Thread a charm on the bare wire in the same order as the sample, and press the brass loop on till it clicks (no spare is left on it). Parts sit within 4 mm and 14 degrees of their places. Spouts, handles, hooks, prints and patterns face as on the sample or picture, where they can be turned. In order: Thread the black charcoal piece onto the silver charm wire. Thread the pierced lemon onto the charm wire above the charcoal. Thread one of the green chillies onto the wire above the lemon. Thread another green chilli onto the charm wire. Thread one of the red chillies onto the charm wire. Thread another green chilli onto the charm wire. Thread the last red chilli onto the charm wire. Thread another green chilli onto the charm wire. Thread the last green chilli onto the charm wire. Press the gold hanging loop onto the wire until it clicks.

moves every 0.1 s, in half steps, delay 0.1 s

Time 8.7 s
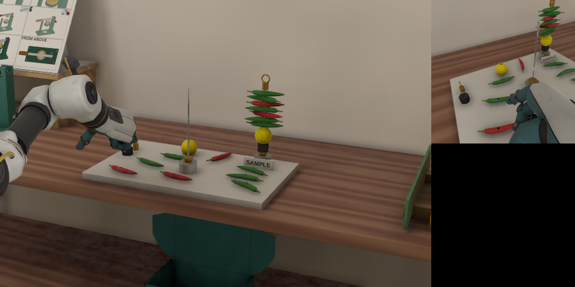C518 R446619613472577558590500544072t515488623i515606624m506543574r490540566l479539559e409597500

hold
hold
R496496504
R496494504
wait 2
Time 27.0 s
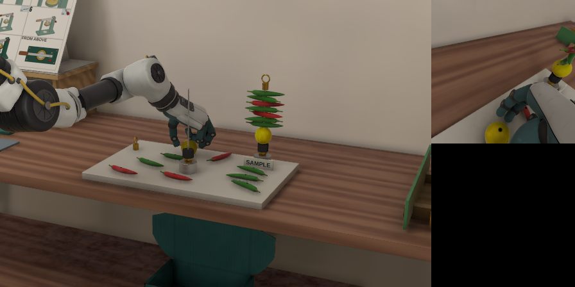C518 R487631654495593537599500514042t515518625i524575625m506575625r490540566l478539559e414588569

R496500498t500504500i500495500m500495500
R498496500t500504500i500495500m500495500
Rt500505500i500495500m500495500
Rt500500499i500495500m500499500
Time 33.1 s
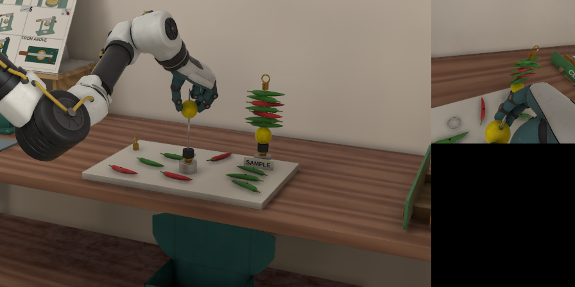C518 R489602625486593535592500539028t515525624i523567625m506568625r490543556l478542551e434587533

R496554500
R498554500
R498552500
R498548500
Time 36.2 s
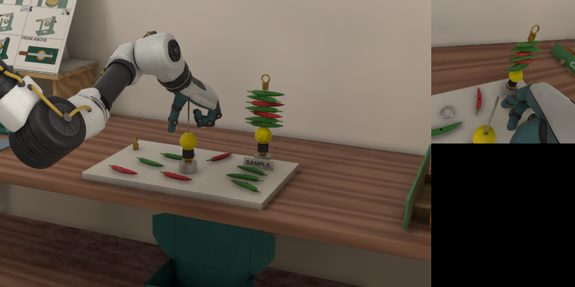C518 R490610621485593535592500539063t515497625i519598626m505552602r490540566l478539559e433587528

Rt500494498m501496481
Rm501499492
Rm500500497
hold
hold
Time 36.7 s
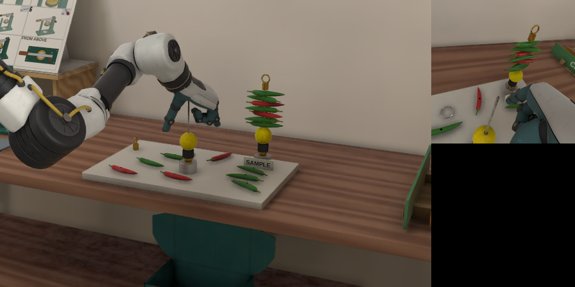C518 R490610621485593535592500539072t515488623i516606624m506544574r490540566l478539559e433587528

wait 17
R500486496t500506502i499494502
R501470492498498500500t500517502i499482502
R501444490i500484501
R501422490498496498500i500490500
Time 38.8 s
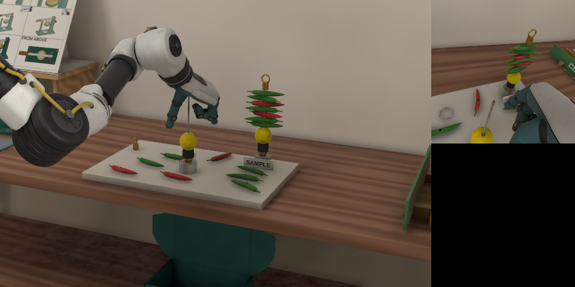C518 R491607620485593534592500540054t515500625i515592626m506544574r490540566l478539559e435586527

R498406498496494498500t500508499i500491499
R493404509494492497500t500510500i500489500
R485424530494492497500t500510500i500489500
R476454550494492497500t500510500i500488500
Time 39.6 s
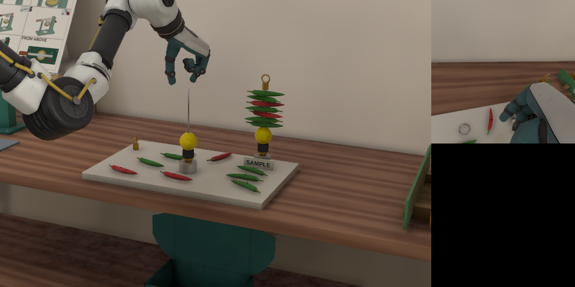C518 R483588635485596525587500549019t515523625i515571626m506544574r490540566l478539559e433584551

R469580561494494495500t500505499i500496499
R475588545496494496500t500502500i499501500
R485598524496494498500
R493602505498494498500
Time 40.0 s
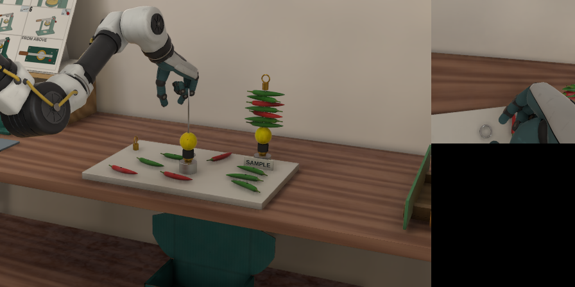C518 R478606647487597521584500554015t515526624i515568625m506544574r490540566l478539559e420588563

R501596490498494498500
R504582484498496498500
R504556486
R501536490500498498500
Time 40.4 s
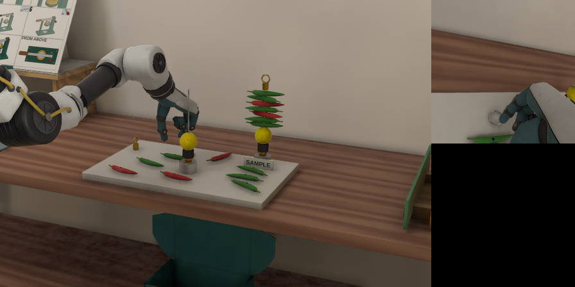C518 R479626646487597518582500557016t515525624i515569625m506544574r490540566l478539559e416592560

R498512496
R498502498
hold
hold
R500500500500502500500
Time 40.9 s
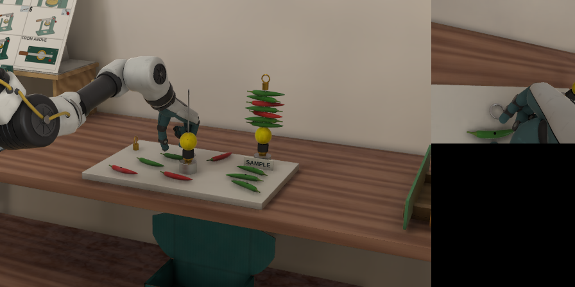C518 R479629645487597518582500558016t515525624i515569625m506544574r490540566l478539559e416592559

R502506502
R502514502500502500500
R502520502t500504500i500496500
R500518500
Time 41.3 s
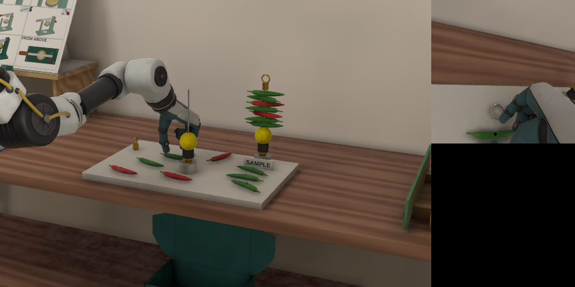C518 R480631646487597518582500557016t515525624i515569625m506544574r490540566l478539559e416592560

R498512500t500504500i500496500
R498504500t500504500i500496500
Rt500504500i500496500
Rt500504500i500495500
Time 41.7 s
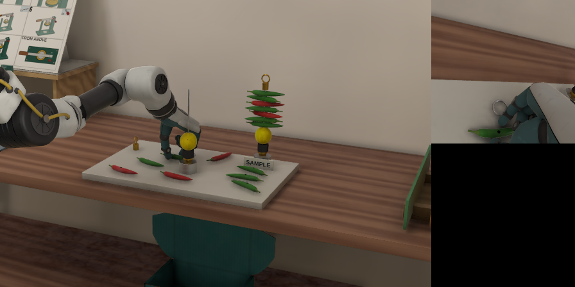C518 R480635646487597518583500556009t515530624i515564625m506544574r490540566l478539559e415592560

Rt500504500i501495500
Rt500504500i501495500
Rt500504500i501495500
Rt500501499i500498499
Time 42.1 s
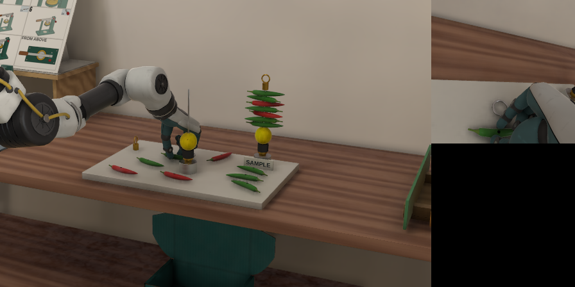C518 R480635646487597518583500556002t515534624i516559626m506544574r490540566l478539559e415592560

Rt500506498i500494498m500500499r500501499l501500499
Rt501510496i501490496m500500497r500500497l501500497
Rt501511496
Rt501511497i502490497m500500497r500500497l501500497
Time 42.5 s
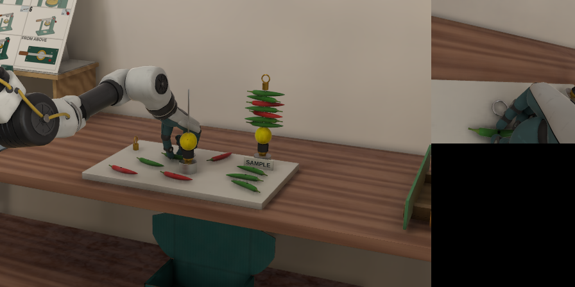C518 R480635646487597518583500556000t515535624i516557625m506544573r490540565l479539558e415592560

Rm500500497r500500497
Ri502490496m500500497r500500497l501501498
R496486500m500500497r500500497l500500498
R496472502
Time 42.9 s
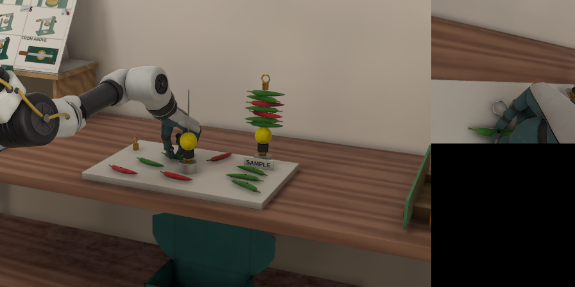C518 R480635646487597518583500556000t516536624i517557625m506544569r490540561l479539555e415592560

R491448509500498500500m500500497r500501497l500500498
R488426517500494500500
R484408516498490498500i501490497m500500497l500501498
R487398509498486498500
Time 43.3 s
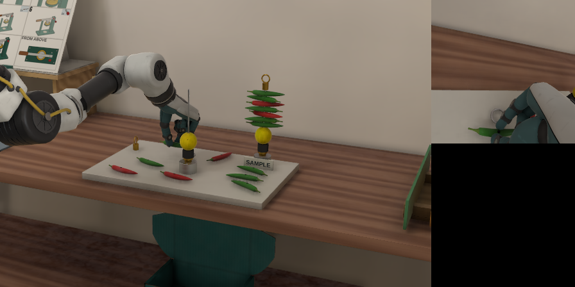C518 R479626648487597518582500558000t515536624i517557625m506544566r490541558l479540552e416591562

R495396491500486500500m500501498r500501499l500501499
R505398472500484500500
R517404458500484500500
R524410448500484502500m500500499r499502499l500501500
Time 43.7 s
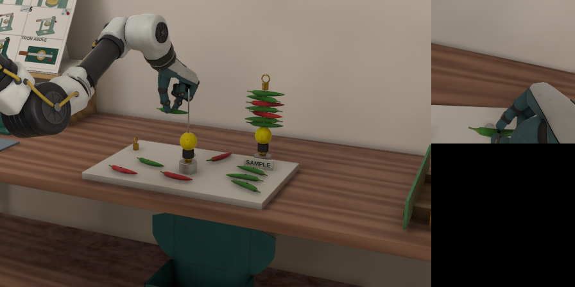C518 R478605647486598516575499566000t516536624i516557625m506545563r490541557l478541551e422587562

R529418441500484502500
R531426435500484502500
R527442435500486502500
R521460442502488500500
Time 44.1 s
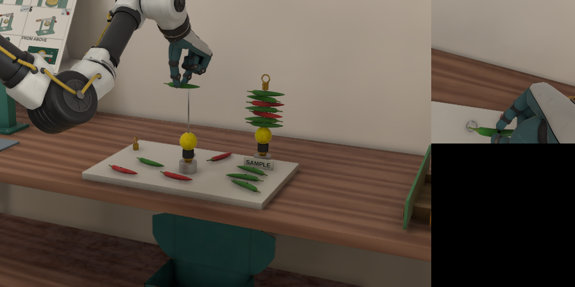C518 R484588635484598515567500574000t516536624i516557625m506545563r490543556l478542551e436580551

R513482459502492500500
R507498477500494502500
R501502490
R498498498500500500500
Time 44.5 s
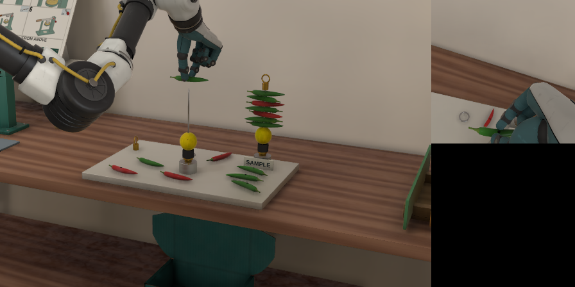C518 R488584625482597514562500578000t516536624i516557625m506545563r490543556l478542551e444575539

hold
hold
R498498498
R498502498500502500500
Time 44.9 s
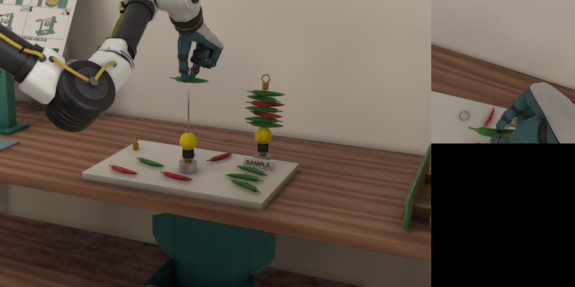C518 R488584625482597514562500578000t516536624i516557625m506545563r490543556l478542551e444575538

R498504500500506500500
R498506502500506500500
R498506500500504500500
R496508500
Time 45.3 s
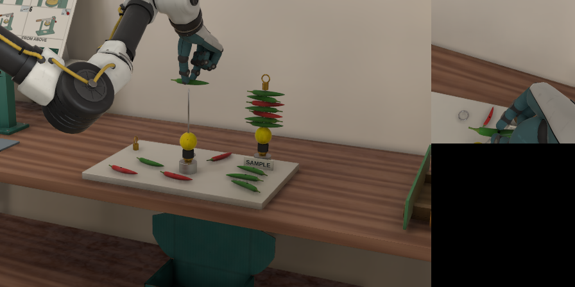C518 R488586625482597515564500577000t516536624i516557625m506545563r490543556l478542551e443576538

R498508498500502498500
R498508500
R498506500
R496508500
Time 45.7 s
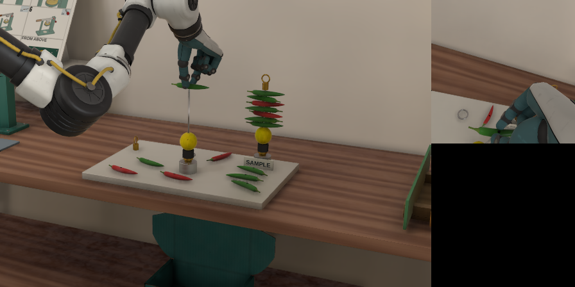C518 R488588625483597515565500576000t516536624i516557625m506545563r490543556l478542551e443577538

R496506500
R498504500
R498500500
hold
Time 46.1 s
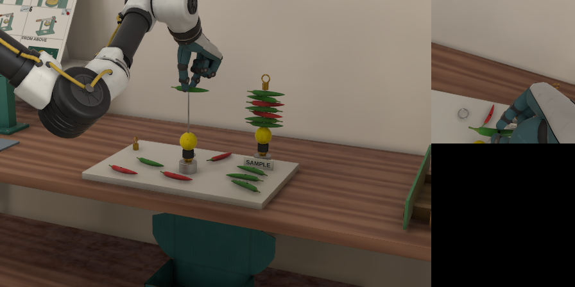C518 R488590625483597515565500576000t516536624i516557625m506545563r490543556l478542551e442577538

hold
hold
R496508500
R496520500
R498536500
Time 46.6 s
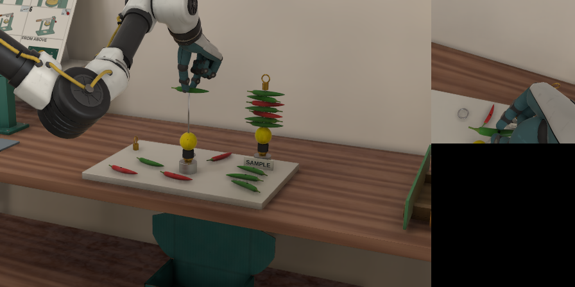C518 R488590625483597515565500576000t516536624i516557625m506545563r490543556l478542551e442578537

R498544500
R498552500
R496554500
R496552500
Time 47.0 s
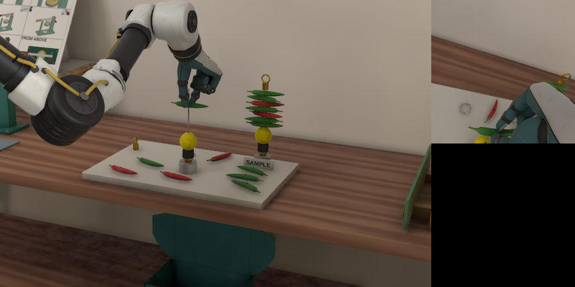C518 R488600625483597515565500576000t516536624i516557625m506545563r490543556l478542551e439581536

R498550500
R498540500
R496528500
R496514500
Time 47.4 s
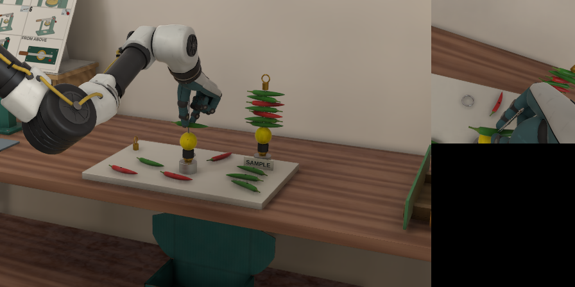C518 R488610625483597515565500576000t516536624i516557625m506545563r490543556l478542551e436584536

hold
hold
R498496500t500508497i501492497
Rt500503499i500497499
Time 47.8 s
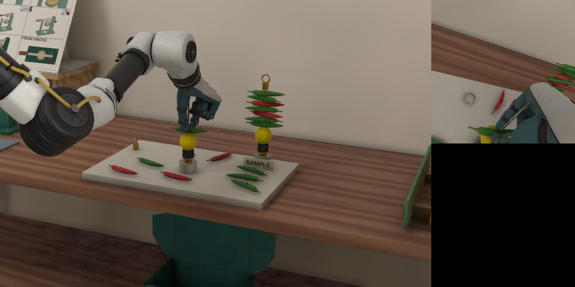C518 R488612625483597515565500576000t516536624i516557625m506545563r490543556l478542551e435585536

R500494500t500499500i500501500
Rt500497500i499503500
Rt500495500i499505500
R498494498t500489500i499511500m500499505r500498504l501498502
R501486494t500492500i500509500m500499504r500499503l500499503
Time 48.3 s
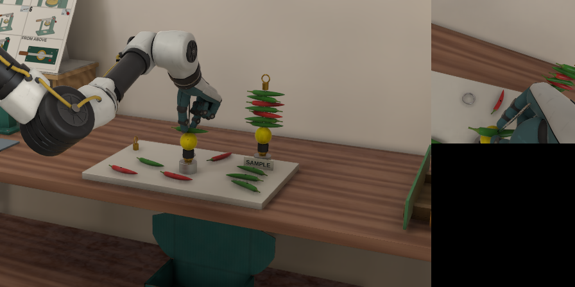C518 R488612625483597515565500576005t515533624i516560625m506545563r490543556l478542551e435585536

R509476489502502502500i500505500m500499507r500498506l501498506
R529466477504508504500m500500504r500500504
R548468465507516507500m500501504r500500504l500500502
R567492463511522511500m500500502r500500502l500500502
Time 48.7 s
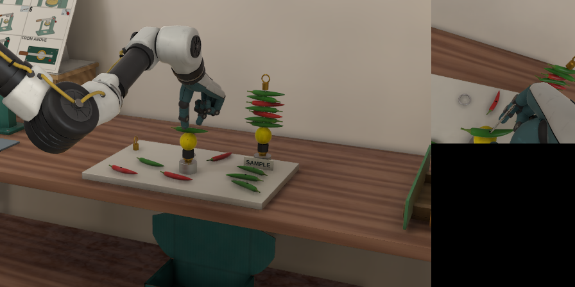C518 R491608623482597516567500574017t515525624i515569625m506544570r490541562l479539557e439582533

R576522466515526514500m500500502r500500502
R578552472517528512500m500500502
R571572474517528510500m500500502r500500501l501500501
R561576477515526510500m500500502r500499501
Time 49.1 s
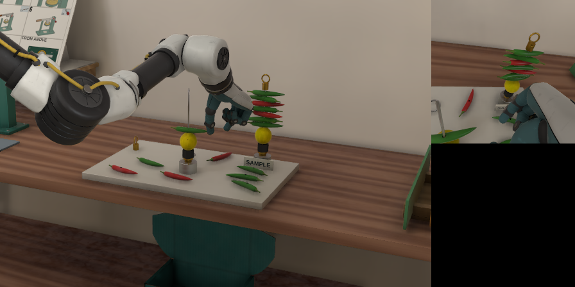C518 R507612617477593529579500561017t515525624i515569625m506544572r490541565l478539559e443577529

R550568482511522507500
R529552489508514503500r500499501
R513536495504506500500
R500514498
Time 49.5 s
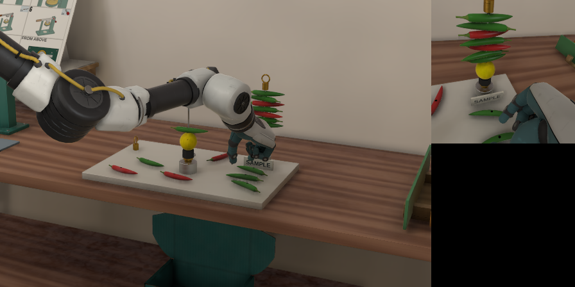C518 R518627613477588541587501548017t515525624i515569625m506544574r490540566l479539559e442578534

hold
R496496498
hold
R498498500
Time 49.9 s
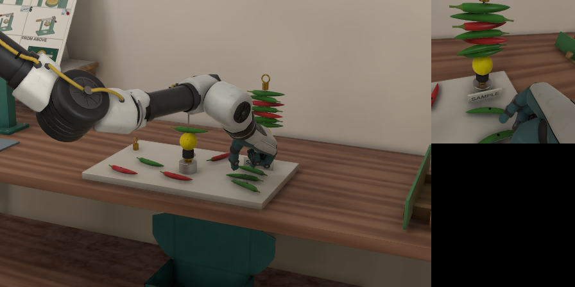C518 R519629613477588541588500548017t515525624i515569625m506544574r490540566l479539559e442578535

R500502502500502500500
R500506502
R502514502
R502518500500502498500t500504500i500495500
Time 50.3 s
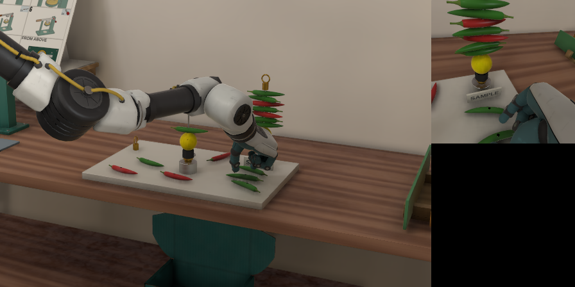C518 R519631613478588541588500547017t515525624i515569625m506544574r490540566l479539559e442578536

R500516500
R496512500t500504500i500495500
R496504500t500503500i500495500
Rt499503500i500495500
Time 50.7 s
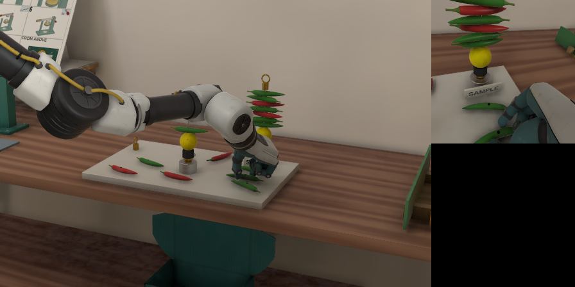C518 R520635614478588542588500547010t515529624i515564626m506544574r490540566l479539559e441578539

Rt500503500i501494500
Rt500503500i501494500
Rt500504500i501494500
Rt500504500i501494500
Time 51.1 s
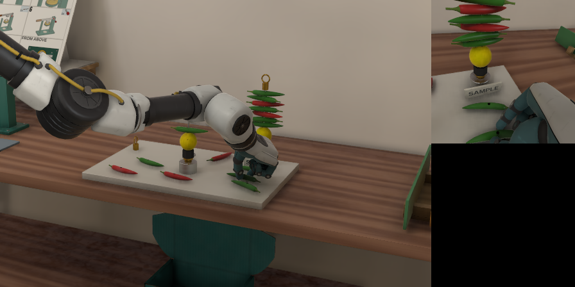C518 R520635614479588542589500547004t515532624i516557626m506544574r490540566l479539559e441578539

Rt500503499i500496498
Rt501507498i501492497m500500498r500501498l500500499
Rt501511496i502489495m500500497r500500497l500500497
Rm500500497r500500497l501500497
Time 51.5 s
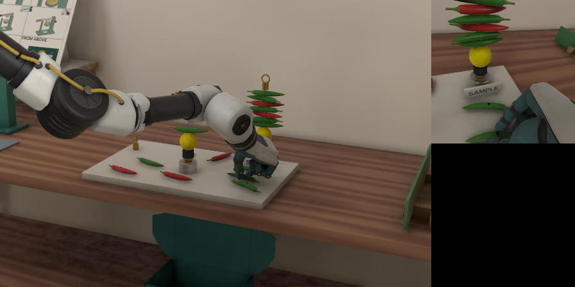C518 R520635614479588541589500547002t515533624i516555626m506544573r490540565l479539559e441578539

Rt501512497i502488496m500500497r500500497
Rt500510498i501490497m500500497r500500497l501501498
Rt500506499i500494498m500500497r500500497l500500498
Rt500505499i500495498m500500497r500500497l500500498
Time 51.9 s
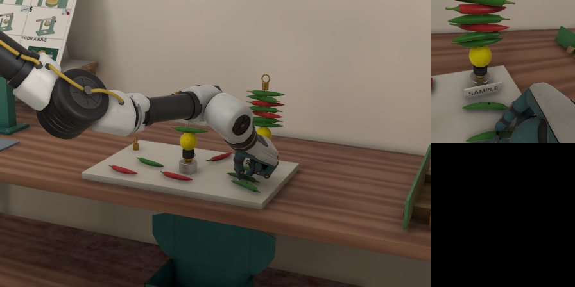C518 R520635614479588542589500547001t515534624i516555626m506544569r490540561l479540555e441578539

Ri501495498r500501498l500501498
R496494500l500501499
Rr500502500
hold
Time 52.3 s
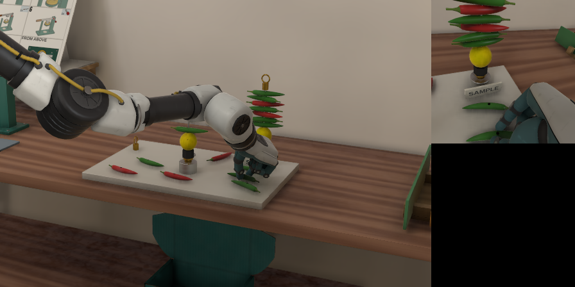C518 R520635614479588542589500547002t515533625i516555626m506544567r490541559l479540553e441578539

hold
R494484499
R494468503500498500500
R490444513500494500500
R485424526500488500500
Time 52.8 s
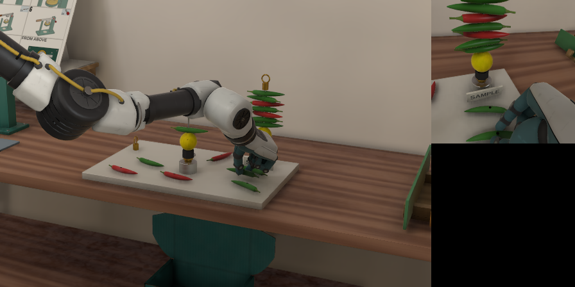C518 R519631614478588541588500547002t515533625i516555626m506544567r490542559l479541553e441578538

R475410540500484500500
R469402545500480500500
R465400546500478500500
R459400546500478500500t501507498i501494498
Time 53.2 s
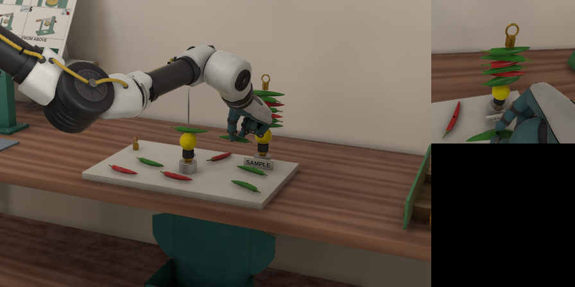C518 R514613623473589538582500558002t515533625i516555626m506544567r490542559l479541553e444575539

R451404539500478502500t501508498i501492498m500500499r500500499
R444404530500476502500t501510497i501491497m500501498r500500498l500501499
R438406517502474500500t501510497i502490497m500501498
R431416502502472500500t501511496i502489496m500501498r499501498l500501498
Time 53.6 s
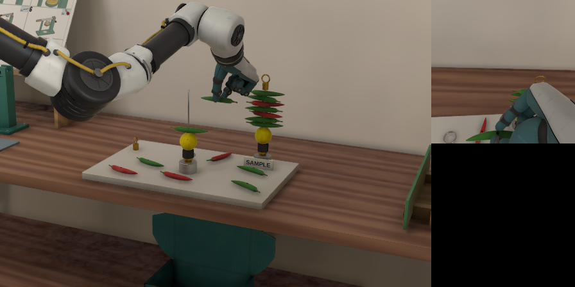C518 R504594630467588533571500570001t515534624i516555626m507545565r490542558l478541553e446571542

R433440484500474500500t501512496
R436462475500476502500i502488495m500500499
R452488477500482502500m500500499
R472504483500490502500
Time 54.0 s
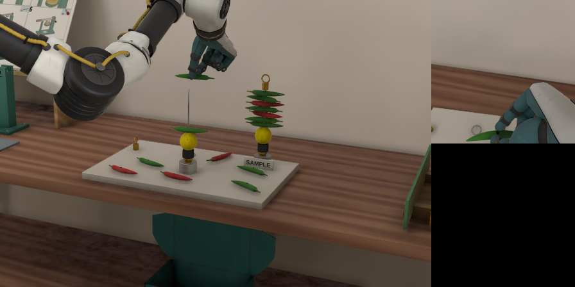C518 R491583627462588527557500582001t515534624i517555626m507545563r489543557l478542551e449569535

R487508492t501509498i501490497r500500499
Rt500506498i500494498
Rt500505499i500495499m500499502r500500501l501499501
Ri501495498r500499502l501499502
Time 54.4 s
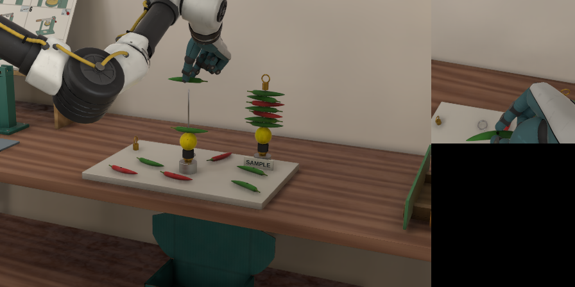C518 R489584626461588526555500583002t515534624i516555626m507545563r490543556l478542551e449568531

Ri501494498m500499503r500499502
Rr500500502l500500502
hold
R498498498
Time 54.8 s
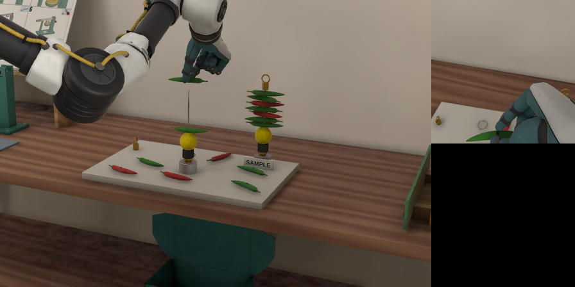C518 R489585626460588526555500583002t515533624i516555626m507544566r490542559l478541554e449568531

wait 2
R498496500
hold
R498498500
R496500500500504500500
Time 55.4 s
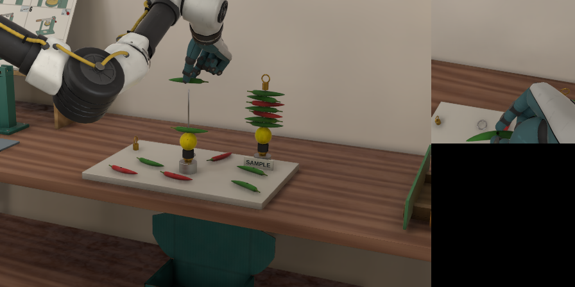C518 R489585625460588526555500583002t515533624i516555626m507544566r490542559l478541554e449568531

R496504500500506500500
R496506498500506500500
R496508498
R498508500
